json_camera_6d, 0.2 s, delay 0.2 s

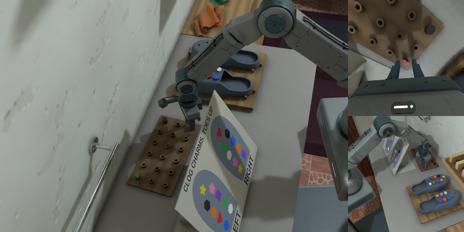R 58 28 1571, 8 63 77, -31 -72 62, 32. Base. Camera 1272, -8 -63 -77
{"arm": {"position": [0.058, 0.028, 1.571], "rotation": [-0.946, 0.294, -0.137, -0.313, -0.719, 0.620], "gripper": 0.032}, "base": [0.000, 0.000, 0.000]}

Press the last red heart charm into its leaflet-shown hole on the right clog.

{"arm": {"position": [0.058, 0.030, 1.572], "rotation": [-0.946, 0.294, -0.138, -0.313, -0.720, 0.619], "gripper": 0.016}, "base": [0.000, 0.000, 0.000]}
